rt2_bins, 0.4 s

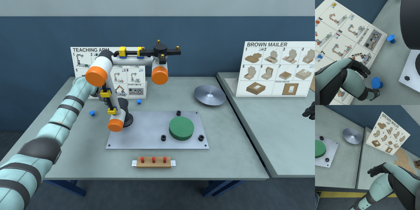R 337 -348 327, -28 19 -94, 78 -53 -34, 81, tips 13 -10 103, 18 89 104, 3 90 105. L 697 268 38, 0 0 -100, -94 35 1, 40, tips 13 -13 104, 18 -65 105, 3 -66 105. Base. Head 0 36. Camera 172 -1 555, 69 0 -72, 0 -100 0

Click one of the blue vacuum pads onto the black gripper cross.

0 128 128 128 128 128 128 0 128 128 128 128 128 128 128 128 128 129 128 121 128 126 130 130 128 128 128 128 128 128 128 128 128 128 128 128 128 128
